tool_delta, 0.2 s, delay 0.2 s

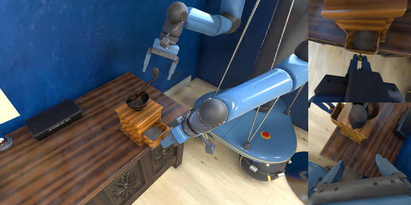R -8 401 601, -36 90 -24, -93 -34 11, 94. L 19 533 355, -55 82 15, 66 31 69, 16. Camera 570, -3 69 73, 100 5 0

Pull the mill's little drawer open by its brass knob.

R500500500 L492500496499500499495
